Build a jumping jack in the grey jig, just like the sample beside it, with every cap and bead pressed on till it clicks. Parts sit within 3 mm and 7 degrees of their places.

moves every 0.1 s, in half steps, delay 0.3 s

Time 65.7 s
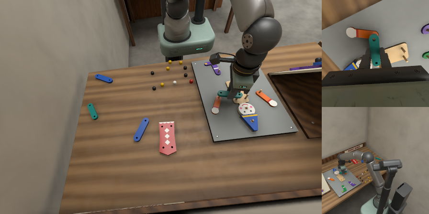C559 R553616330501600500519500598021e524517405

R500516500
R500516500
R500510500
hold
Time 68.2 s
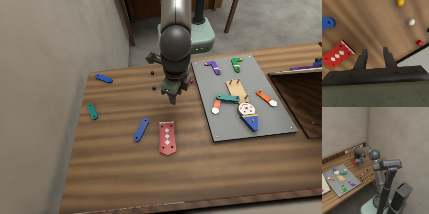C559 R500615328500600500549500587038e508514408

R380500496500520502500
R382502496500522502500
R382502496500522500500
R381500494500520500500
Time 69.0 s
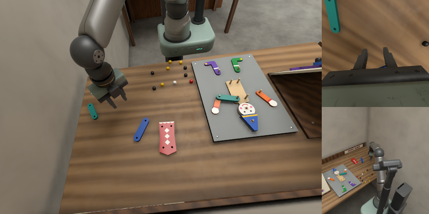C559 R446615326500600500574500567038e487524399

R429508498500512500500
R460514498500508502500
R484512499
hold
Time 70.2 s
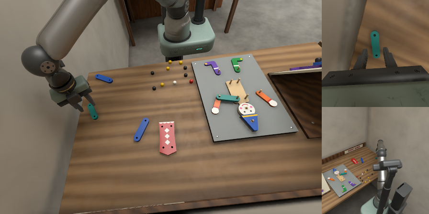C559 R416619324500600500585500553038e472537392

R500526500
R500518500
R500512500
hold
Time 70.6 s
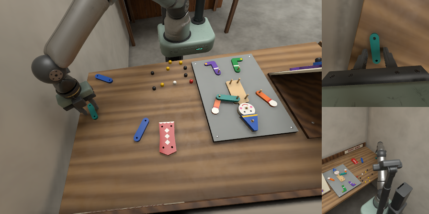C559 R416626324500600500585500553038e471539391

hold
hold
R500500500498500500462
hold
hold
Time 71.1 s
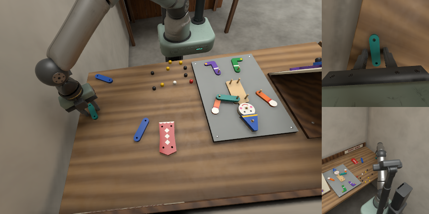C559 R416628324500600500585500553038e471540391

hold
R500492500
R500480500
R508458500
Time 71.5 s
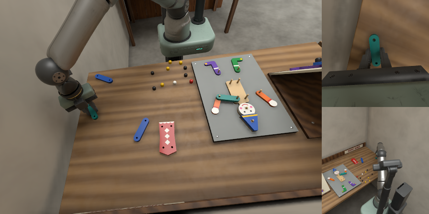C559 R416628324500600499585500553021e471539391

R522436501502496500500
R549428502502486500500e540458516
R581438504500478498500
R607456506500474498500
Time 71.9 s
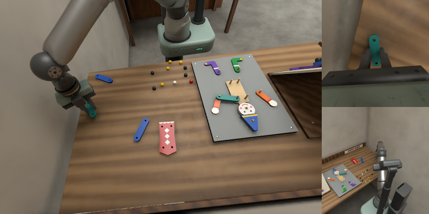C559 R418622324500600500584500553021e472538392

R617476506500472500500
R622490505500470500500
R624496505500468500500
R625500505500468500500
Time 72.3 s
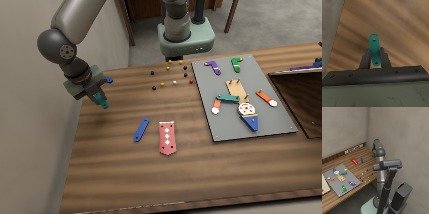C559 R437609326500600500574500567021e482526398

R624500505502468500500
R624500505502468498500
R621500507500470498500
R621500507500470500500
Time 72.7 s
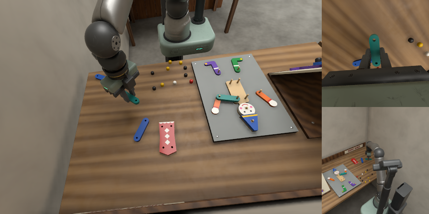C559 R465609327500600499555501583021e494517405

R624500505500468500500
R624500505500468500500
R621498507500470500500
R621500507500470500500
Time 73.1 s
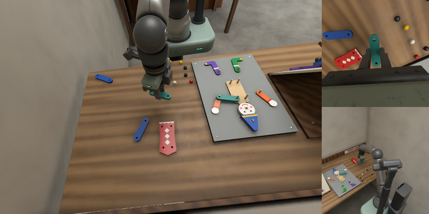C559 R492609328499600500534500594021e503513410

R624502505500468498500
R624500505500468498500
R624500505500470500500
R624500505500470500500
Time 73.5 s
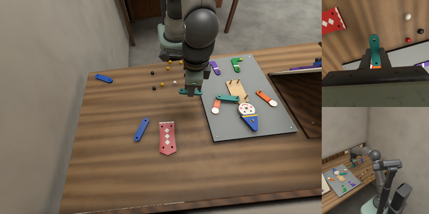C559 R520609330499600500510500600021e511512412

R624500505500468500500
R619502506500470500500
R613504505500472500500
R597508504500476498500e542520482
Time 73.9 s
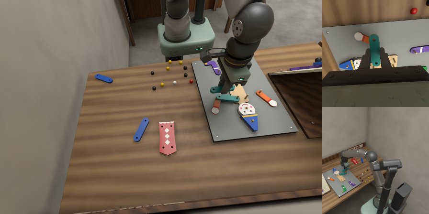C559 R548609331499600500486500599021e518513410

R577512504500480498500e536518485
R553516503500486500500
R524520501
R508514500
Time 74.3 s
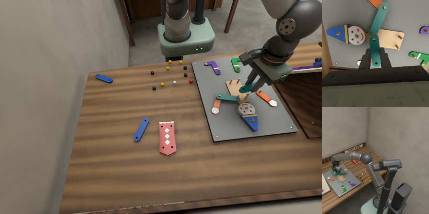C559 R571610332500600500466500594021e527517405

R500506500
hold
hold
R500506500
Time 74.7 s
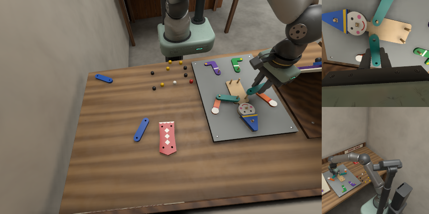C559 R576613333499600500462500592021e531520403

R500514500
R500518500
R500518500
R500516500
R500516500
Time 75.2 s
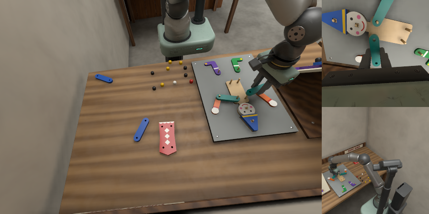C559 R576615333499600500462500592021e531520402

R500516500
R500518500
R500518500
R500516500
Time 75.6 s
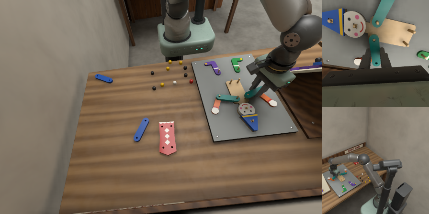C559 R576619333499600500462500592021e532521401

hold
R500502500
hold
hold
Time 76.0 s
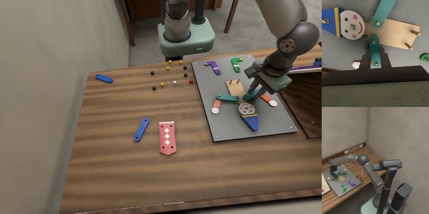C559 R576623333499600500462500592021e532522400

R500500500500500500520
hold
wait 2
R500494500
R500482500
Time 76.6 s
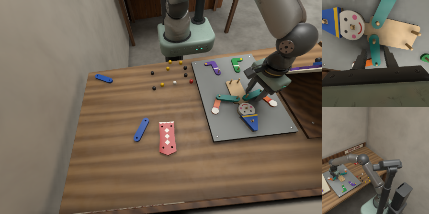C559 R576623333500600500462500592041e532522400

R486466497500508500500
R465456491500522500500
R437458481500540500500
R408468473500558500500
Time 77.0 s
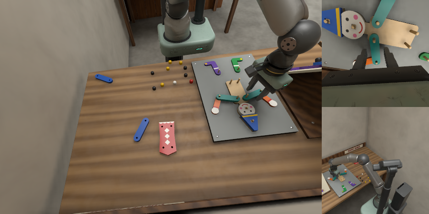C559 R576621333500600500462500592041e532522400

R390482469500568500500
R386492470500572500500
R384498470500574500500
R384500468500574500500
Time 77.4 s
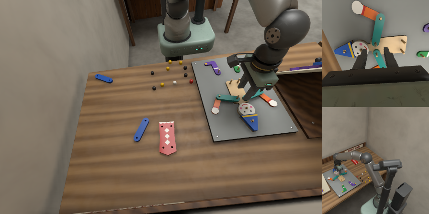C559 R559612328500600500498500600041e527518404

R384500468500574500500
R384500468500572500500
R384500468500572500500
R384502468500574500500
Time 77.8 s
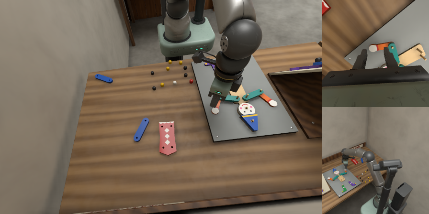C559 R534611321500600500552500585041e520517403

R382500468500574502500
R384500468500574502500
R386502468500572500500
R384504468500572500500
